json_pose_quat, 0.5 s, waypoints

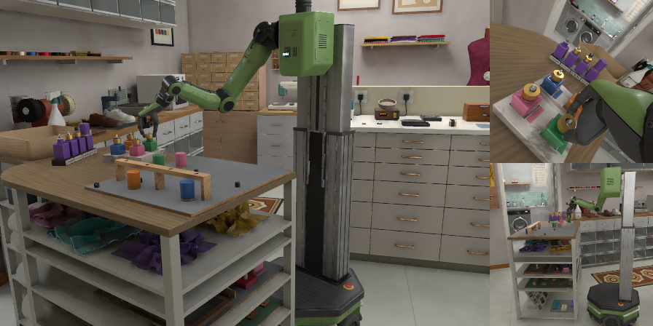R 541 -411 979, 1 0 -100, 60 -80 0, 11, tips 9 28 125, 21 64 126, 7 45 70, -10 42 62. Base. Camera 1475 1056 1260, -69 -68 -24, -70 72 -2
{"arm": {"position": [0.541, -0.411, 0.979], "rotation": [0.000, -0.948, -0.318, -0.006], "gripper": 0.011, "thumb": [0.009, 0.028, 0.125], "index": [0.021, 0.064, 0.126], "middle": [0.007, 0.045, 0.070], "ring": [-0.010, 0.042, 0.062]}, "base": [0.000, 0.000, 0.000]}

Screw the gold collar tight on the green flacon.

{"arm": {"rotation": [0.001, -0.948, -0.318, -0.006], "gripper": 0.019, "thumb": [0.015, 0.022, 0.124], "index": [0.015, 0.070, 0.126], "middle": [0.007, 0.045, 0.069]}, "base": [0.000, 0.000, -0.001]}
